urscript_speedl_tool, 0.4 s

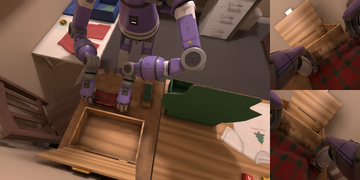R -223 716 318, -5 98 -19, -23 -20 -95, 0, tips 18 40 123, 21 57 125, 3 48 126, -12 47 122. L -50 716 284, -5 98 -19, 23 20 95, 0, tips 16 -49 121, 21 -62 125, 4 -61 124, -12 -58 122. Base. Camera 1527, 3 88 48, 100 -3 0

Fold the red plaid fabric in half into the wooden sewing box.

speedl(in_tool([0.001, 0.011, 0.020, -0.05, 0.00, 0.00]), a=5) # right
rq_move(255) # right
set_thumb([0.000, 0.000, 0.000]) # right
set_index([0.000, 0.000, 0.000]) # right
set_middle([0.000, 0.000, 0.000]) # right
set_ring([0.000, 0.000, 0.000]) # right
speedl(in_tool([0.000, -0.012, 0.021, 0.05, 0.00, 0.00]), a=5) # left
rq_move(255) # left
set_thumb([0.000, 0.000, 0.000]) # left
set_index([0.000, 0.000, 0.000]) # left
set_middle([0.000, 0.000, 0.000]) # left
set_ring([0.000, 0.000, 0.000]) # left
set_base([0.000, 0.000, 0.000])
